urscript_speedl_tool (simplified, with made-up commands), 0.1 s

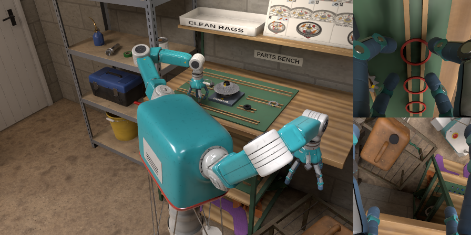R 377 821 850, 0 100 0, -44 0 90, 126, tips 0 -73 123, 72 0 123, 0 72 123, -72 0 123. L 50 911 1560, -1 100 0, 13 1 -99, 49, tips 0 31 123, 31 0 123, 0 -31 123, -31 0 123. Base. Camera 1824, -4 55 83, 100 7 0

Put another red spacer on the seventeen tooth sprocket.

right: speedl(in_tool([0.000, 0.000, 0.000, 0.00, 0.00, 0.00]), a=5)
right: rq_move(0)
right: set_thumb([0.000, 0.000, 0.000])
right: set_index([0.000, 0.000, 0.000])
right: set_middle([0.000, 0.000, 0.000])
right: set_ring([0.000, 0.000, 0.000])
left: speedl(in_tool([-0.012, 0.005, 0.015, 0.00, 0.00, 0.00]), a=5)
left: rq_move(154)
left: set_thumb([0.000, 0.000, 0.000])
left: set_index([0.000, 0.000, 0.000])
left: set_middle([0.000, 0.000, 0.000])
left: set_ring([0.000, 0.000, 0.000])
set_base([0.000, 0.000, 0.00])
